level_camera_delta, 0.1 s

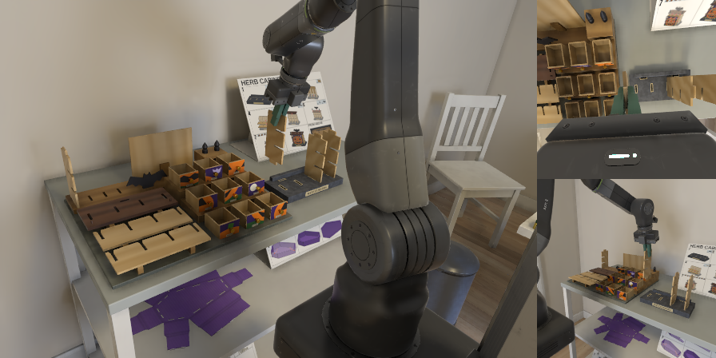R 44 314 976, -22 94 27, 78 0 62, 4. Base. Camera 547, 3 45 89, 100 -7 0

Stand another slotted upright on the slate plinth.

R544520523500500500496 B500500500
